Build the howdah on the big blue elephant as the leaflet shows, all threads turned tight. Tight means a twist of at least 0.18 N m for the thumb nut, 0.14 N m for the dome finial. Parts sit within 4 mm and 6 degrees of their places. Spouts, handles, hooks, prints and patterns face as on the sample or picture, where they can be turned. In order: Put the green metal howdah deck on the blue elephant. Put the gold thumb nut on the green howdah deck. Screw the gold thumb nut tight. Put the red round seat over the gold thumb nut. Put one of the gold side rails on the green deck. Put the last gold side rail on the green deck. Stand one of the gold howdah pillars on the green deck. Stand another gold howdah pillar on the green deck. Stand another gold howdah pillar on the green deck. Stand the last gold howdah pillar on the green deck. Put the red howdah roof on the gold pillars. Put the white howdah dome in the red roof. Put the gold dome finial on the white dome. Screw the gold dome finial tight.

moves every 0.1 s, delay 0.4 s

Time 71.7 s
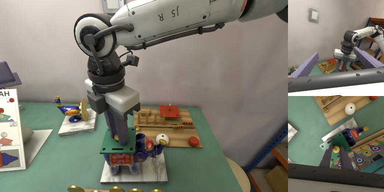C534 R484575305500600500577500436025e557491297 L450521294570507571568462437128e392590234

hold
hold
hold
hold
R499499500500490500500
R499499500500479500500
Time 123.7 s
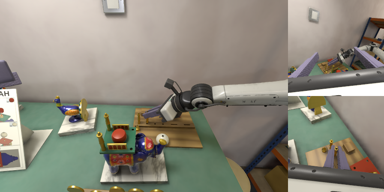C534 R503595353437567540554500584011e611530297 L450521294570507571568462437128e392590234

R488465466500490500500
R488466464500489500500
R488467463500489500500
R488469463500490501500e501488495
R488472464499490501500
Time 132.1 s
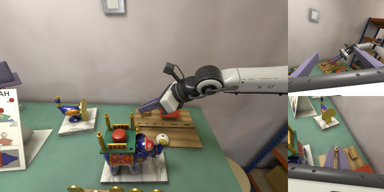C534 R500578339433567532542499591011e617525290 L450521294570507571568462437128e392590234

R484474456499486500500e496490502
R480477458499487500500e491487507
R480480463500490500500e489485508
R482486468500493501500e489486506
R486497477500496501500
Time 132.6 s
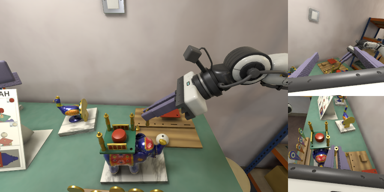C534 R501563315427567514518500598011e622523284 L450521294570507571568462437128e392590234

R491508485
R496512493
R499512497
R500507500
R500503500
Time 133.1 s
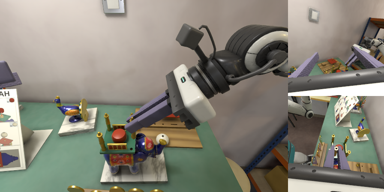C534 R492557298426567504505499600011e617517288 L450521294570507571568462437128e392590234

hold
hold
R500502500500499500500
R500504500
R500504501
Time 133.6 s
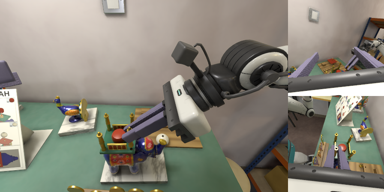C534 R491561297425566504505500600011e617518288 L450521294570507571568462437128e392590234

R500503500499500499500
R500503500
R500504500500500500500
R500505500
R500505500
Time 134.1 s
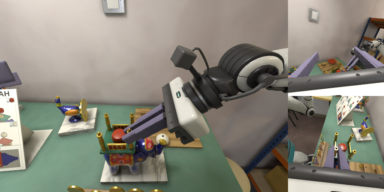C534 R491563297426567503504500600011e616518289 L450521294570507571568462437128e392590234

R500504500
R500503500
hold
hold
R500502500500500500511
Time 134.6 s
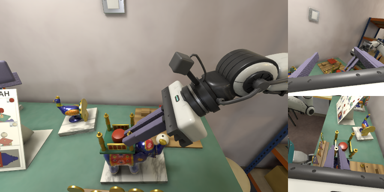C534 R491565297426567503504500600011e616519289 L450521294570507571568462437128e392590234

hold
hold
hold
hold
hold
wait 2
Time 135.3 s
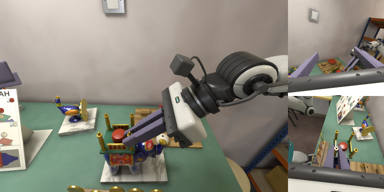C534 R491566297425567503504500600022e616519289 L450521294570507571568462437128e392590234

R503491500500500500540
R507482501500500499540
R513476507500500500540
R519475514500500500540
R524482527500500501540
R526491538500500501540
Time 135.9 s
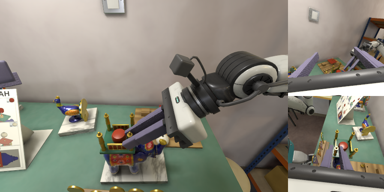C534 R492563297426567503504500600022e618519288 L450521294570507571568462437128e392590234

R527502543500500502540
R527510544500500502540e507512494
R526516543500500502529
R525519542501500502500
R524522541501500502500
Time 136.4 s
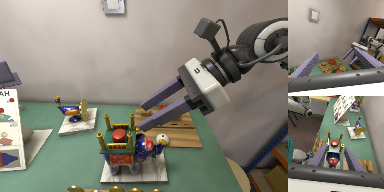C534 R504554310425566503504500600074e624526282 L450521294570507571568462437128e392590234

R524523541501500502500
R524524540500500502500
R523525540500500502500
R523526539501500502500
R523527539
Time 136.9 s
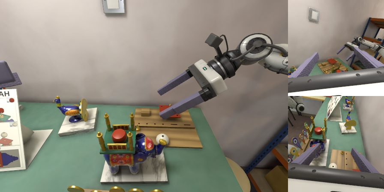C534 R517564334422562502503500600114e625532282 L450521294570507571568462437128e392590234

R522527538501500502500
R521526537e485507517
R519525534500501501500e483505518
R515524529
R509523522
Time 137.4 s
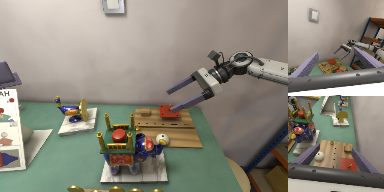C534 R530578355419559501502500600114e620537290 L450521294570507571568462437128e392590234

R504521515501501500500
R499517507
R496513503
R497507501
hold
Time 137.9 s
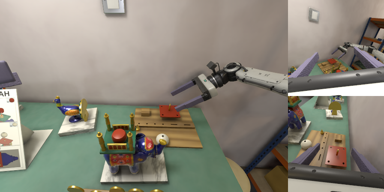C534 R537591370418557501502500600114e611541298 L450521294570507571568462437128e392590234

hold
hold
R496508500
R493517500
R491520500
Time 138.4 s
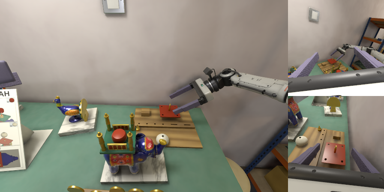C534 R536596372418557502503500600114e610543299 L450521294570507571568462437128e392590234

R492518501
R494515500
R496511500
hold
R499501500
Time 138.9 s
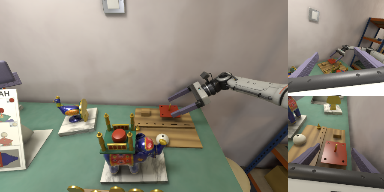C534 R533603372418557502503500600114e608546300 L450521294570507571568462437128e392590234

hold
hold
R500500500500500500460
R500500500500499500460
R500500500500499500460
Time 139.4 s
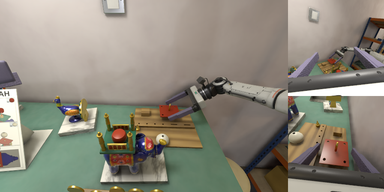C534 R532606372418557502503500600114e608548300 L450521294570507571568462437128e392590234

hold
R500500500500501500460
R500500500500501500490
R500500500500500500490
R500500500500500500490
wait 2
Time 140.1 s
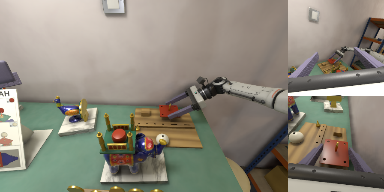C534 R532606372418557502503500600092e608548300 L450521294570507571568462437128e392590234

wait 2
R500492500
R500482500
R498469498
R497461495
R493455490500499500500e509478493 Le500500500
R489452486
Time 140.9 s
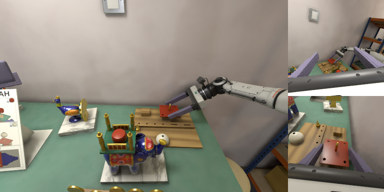C534 R532604372418557502503500600092e608546300 L450521294570507571568462437128e392590234

R486451482
R485451480
R484452479500499501500
R483454478500498501500
R480458474e503483494
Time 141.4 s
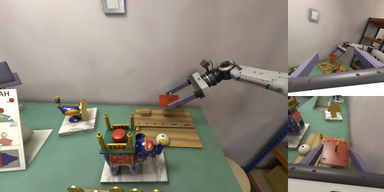C534 R528582367419558502502500600092e614536296 L450521294570507571568462437128e392590234

R477462470
R474468465500499500500
R472474462
R470481460
R469487459499498501500
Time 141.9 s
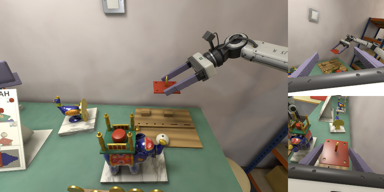C534 R518558354418558501501500600092e617527291 L450521294570507571568462437128e392590234

R468492458e498491499
R467497458e497488499
R468500457
R469502459500499500500
R472503463
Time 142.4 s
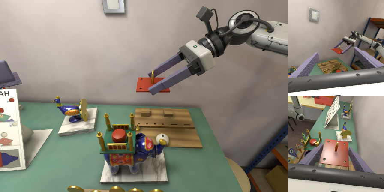C534 R503547332418558499499500600092e617522289 L450521294570507571568462437128e392590234

R476505468
R482511476500499501500
R488515484
R495515492
R499513498e499499500
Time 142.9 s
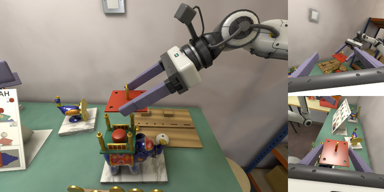C534 R486548311418558499498500600092e613515291 L450521294570507571568462437128e392590234

R500508500e500498499
Re500499500
hold
hold
R501501501
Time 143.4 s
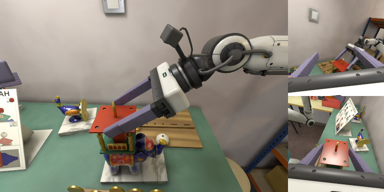C534 R482555304418557498498500600092e611514292 L450521294570507571568462437128e392590234

R501502501
R501503501500501500500
R500503500
R500503500
R500504500
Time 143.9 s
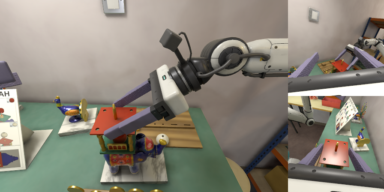C534 R482556305418557498498500600092e611515292 L450521294570507571568462437128e392590234

R500504499
R500504499
R500504500
R500504500
hold
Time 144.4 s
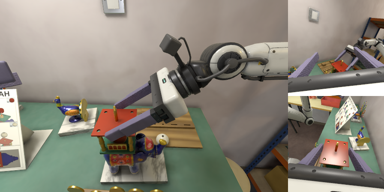C534 R482558305418557499498500600092e611515292 L450521294570507571568462437128e392590234

hold
hold
R500501500500500500510
hold
hold
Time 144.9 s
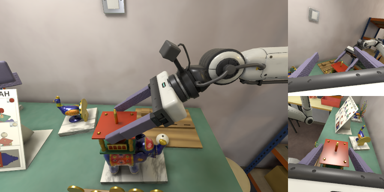C534 R482559305418557499498500600092e611515292 L450521294570507571568462437128e392590234

hold
hold
hold
hold
hold
R503491500500500500461
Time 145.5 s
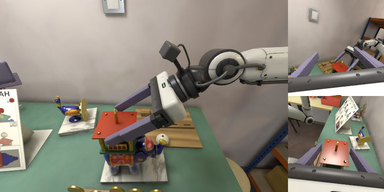C534 R482560305418557499498500600102e611515292 L450521294570507571568462437128e392590234

R506480500
R509470500
R513463501
R520459505500502499500
R526462509500505498500
R531486516500507498500
R534513521499508498500e520515482
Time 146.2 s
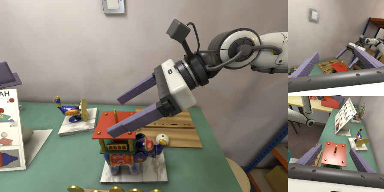C534 R486548305418557499499500600087e615515289 L450521294570507571568462437128e392590234

R533533521499509497500
R528542519500509497500
R524547517500509497500
R523548516499509497500
R522548514499509497500
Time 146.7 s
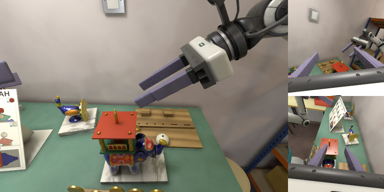C534 R503545314421560509512500599063e624520280 L450521294570507571568462437128e392590234

R522549514499509497500
R521548514500509497500
R519547514500509497500
R516543512499507498500
R514538510499504498500
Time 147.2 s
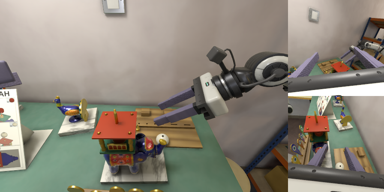C534 R515571322426564521528500596063e631532273 L450521294570507571568462437128e392590234

R509532508
R503527506
R499521504
R497514503
R498506502
